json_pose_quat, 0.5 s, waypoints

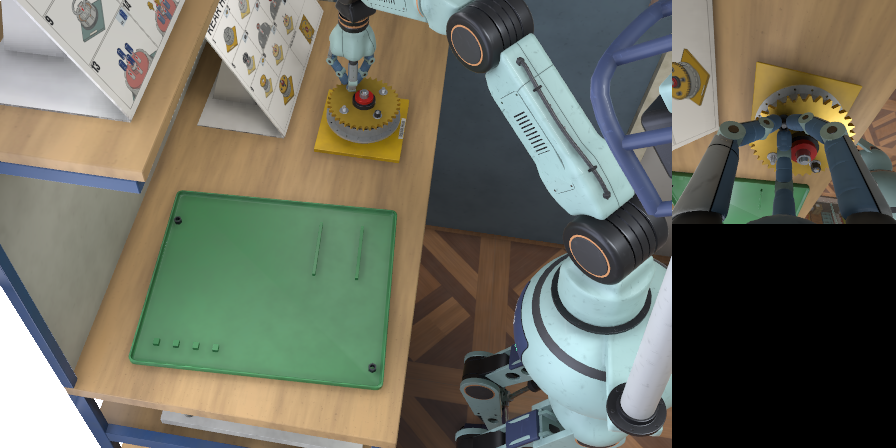R 460 -417 97, 1 0 -100, -95 30 -1, 8, tips 0 -12 146, 10 6 146, -11 6 146. Base. Camera 290 795 1255, 9 -59 -81, -98 -17 1
{"arm": {"position": [0.460, -0.417, 0.097], "rotation": [0.003, -0.590, 0.807, -0.002], "gripper": 0.008, "thumb": [0.000, -0.012, 0.146], "index": [0.010, 0.006, 0.146], "middle": [-0.011, 0.006, 0.146]}, "base": [0.000, 0.000, 0.000]}

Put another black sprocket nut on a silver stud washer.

{"arm": {"position": [0.460, -0.416, 0.099], "rotation": [0.003, -0.783, 0.622, -0.001], "gripper": 0.014, "thumb": [0.000, -0.015, 0.146], "index": [0.013, 0.007, 0.146], "middle": [-0.013, 0.007, 0.146]}}
